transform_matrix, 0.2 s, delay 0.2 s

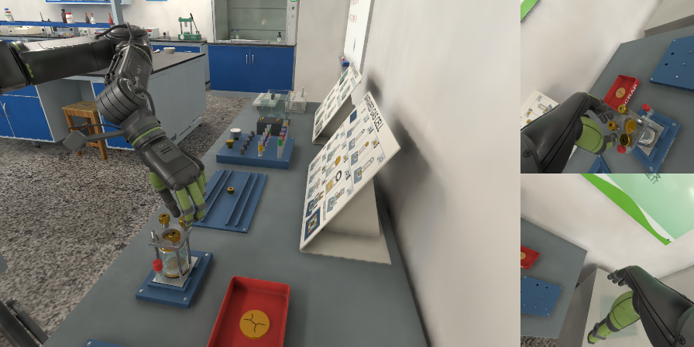R 501 -148 424, 0 0 -100, 100 0 0, 96, tips 15 -12 123, 21 106 124, 4 106 125, -13 107 122, -28 104 102. L 470 284 139, 10 9 -99, -98 19 -8, 26, tips 15 -26 125, 24 -67 126, 6 -67 125, -10 -40 66, -21 -39 59. Base. Camera 787 -55 467, -38 79 -48, 90 44 1
right matrix: 0.000 1.000 -0.003 0.501 1.000 0.000 0.000 -0.148 0.000 -0.003 -1.000 0.424; gripper: 0.096; thumb: 0.015 -0.012 0.123; index: 0.021 0.106 0.124; middle: 0.004 0.106 0.125; ring: -0.013 0.107 0.122; little: -0.028 0.104 0.102
left matrix: -0.178 -0.979 0.098 0.470 -0.979 0.186 0.086 0.284 -0.102 -0.081 -0.991 0.139; gripper: 0.026; thumb: 0.015 -0.026 0.125; index: 0.024 -0.067 0.126; middle: 0.006 -0.067 0.125; ring: -0.010 -0.040 0.066; little: -0.021 -0.039 0.059
base: 0.000 0.000 0.000

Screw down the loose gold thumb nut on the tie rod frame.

right matrix: 0.000 1.000 -0.003 0.502 1.000 0.000 0.001 -0.148 0.001 -0.003 -1.000 0.423
left matrix: 0.583 -0.813 0.008 0.473 -0.806 -0.577 0.132 0.282 -0.103 -0.083 -0.991 0.139; thumb: 0.015 -0.025 0.125; little: -0.022 -0.040 0.059
